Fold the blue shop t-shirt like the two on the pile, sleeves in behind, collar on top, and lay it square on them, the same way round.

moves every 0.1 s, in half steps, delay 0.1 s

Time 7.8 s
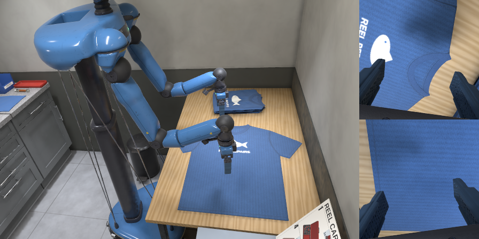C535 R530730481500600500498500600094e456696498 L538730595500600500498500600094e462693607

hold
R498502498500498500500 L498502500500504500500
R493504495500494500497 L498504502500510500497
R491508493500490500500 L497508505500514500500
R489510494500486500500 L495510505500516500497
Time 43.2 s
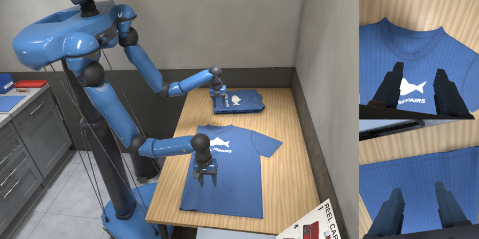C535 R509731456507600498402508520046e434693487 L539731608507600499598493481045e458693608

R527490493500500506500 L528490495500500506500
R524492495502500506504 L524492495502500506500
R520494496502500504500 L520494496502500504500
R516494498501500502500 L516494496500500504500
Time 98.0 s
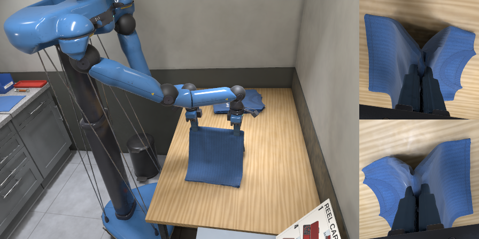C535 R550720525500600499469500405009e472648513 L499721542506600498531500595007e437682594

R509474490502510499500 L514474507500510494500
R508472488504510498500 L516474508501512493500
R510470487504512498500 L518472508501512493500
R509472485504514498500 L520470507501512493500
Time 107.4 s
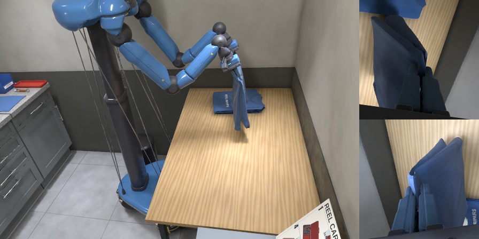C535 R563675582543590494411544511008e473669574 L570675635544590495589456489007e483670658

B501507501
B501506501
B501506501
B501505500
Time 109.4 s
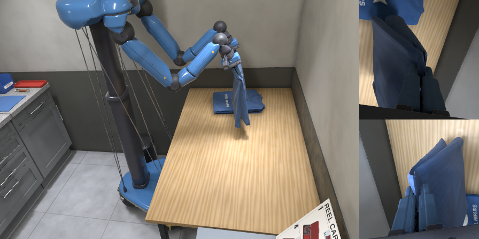C535 R565675588543590495411544511008e475669580 L571675641544590495589456489007e484670664

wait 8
R501498502 L501498502
R504498505501500497500 L504498505
R507496508 L507496508499500498500
R508494510 L508494510
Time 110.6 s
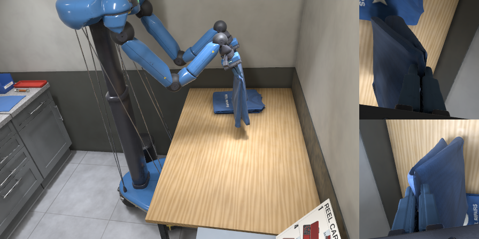C535 R565675588544590495411544511008e475669580 L572675642544590495589456489007e485670664

R510492511501500497500 L508492512501500497500
R511492513501500496500 L511492515501498496500
R514490517501498496500 L514492517501498496500
R516490518501498496500 L514490518501500496500
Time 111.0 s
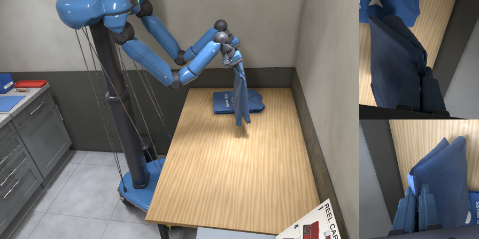C535 R567674591545589495412546511008e476668581 L574674644546589495588454490007e486669665

R520490521501500496500 L517488520503500495500
R520488523500500494500 L520488523503498495500
R523486524502498493500 L523488524501498496500
R523486526502498493500 L523488526500498494500
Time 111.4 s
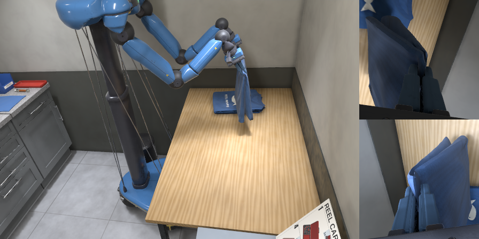C535 R572672595549587496413549510008e479666583 L578672649549587497587451490007e488668666

R524486528502498493500 L524486528502498493500
R526486529502498493500 L525484530502498493500
R529484530502498493500 L527484531502498493500
R530484532502498493500 L528484533501498491500
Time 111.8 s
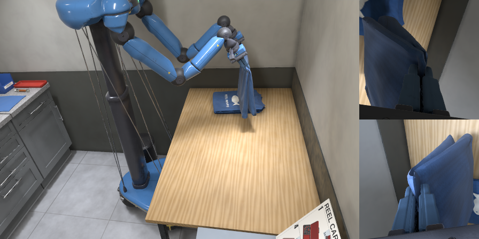C535 R578669601553585498416553510008e482663586 L583669655552585498585448491007e490667668

R530484534501498491500 L528484535501498491500
R530484534501498491500 L530484534501498491500
R532482534501498491500 L531484536502498493500
R533484536501498491500 L531484536504498492500
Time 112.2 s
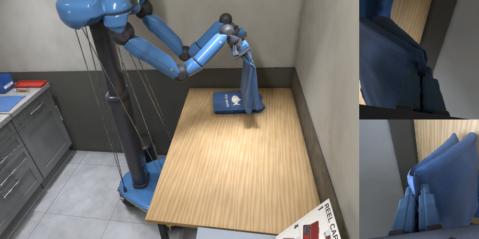C535 R585666609557582500418557509008e485659589 L590666662557582500582443492007e493665671

R533484536501498491500 L531486536503496491500
R533486536501496491500 L531484538501496491500
R533484537503496491500 L533484537501498491500
R533486537504498492500 L533486536501498491500
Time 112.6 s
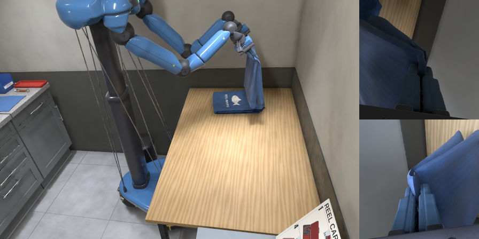C535 R592663617562578502422562507008e489654593 L598662671562578502578438493007e496663674

R533486537501498491500 L531486536501496491500
R533486537501496491500 L531486536501496491500
R533488536501496491500 L531488538501498491500
R532488534501498491500 L531488536501498491500
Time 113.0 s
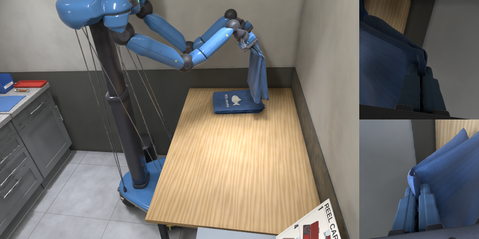C535 R600660625567574504426566507008e492648597 L605660679567574505575434494007e499660677

R530488534501498491500 L528488535503496491500
R530488532502498493500 L528490533501496491500
R529490530502498493500 L527490531502498493500
R527490531501496491500 L527490531502498493500
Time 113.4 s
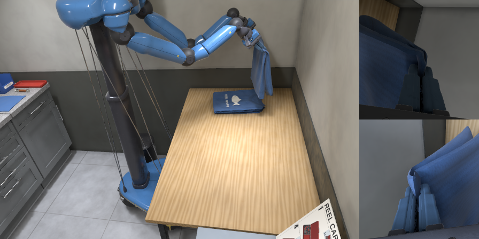C535 R608658633571570506429570506008e496642601 L612658687571570507570429495007e502658681

R526490529501496491500 L526492529502498493500
R526490527502498493500 L524490528502498493500
R523490524503498495500 L521490525502498493500
R520492523503498495500 L518494523500498494500
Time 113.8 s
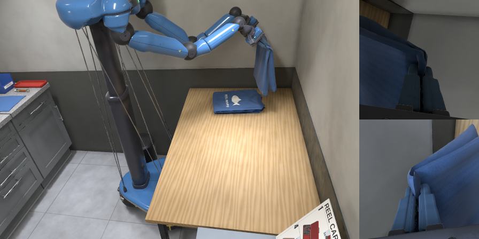C535 R614656640574566508433574505008e499635604 L618656693574566509567426494007e505655683

R518494522500498494500 L518494522500498494500
R517494520500498494500 L517492520501498496500
R516494518 L514494518501498496500
R513494515501498496500 L511494515501498496500
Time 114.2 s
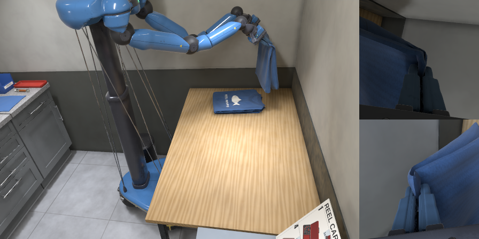C535 R619655645577564510436577505008e501628606 L623655698576564510564424495007e506653685

R510494511 L510496511
R508496510501500497500 L508494510501498497500
R504494507501500497500 L504494507
R504496505 L504498505
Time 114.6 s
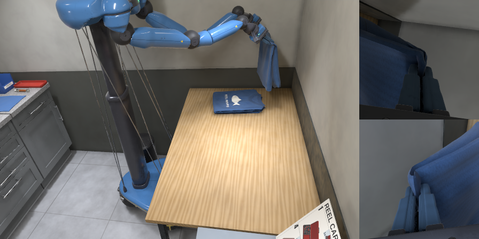C535 R621654648578562511437578505008e503622608 L625654701578562511563422496007e507651687

L501498504499500498500
hold
hold
hold
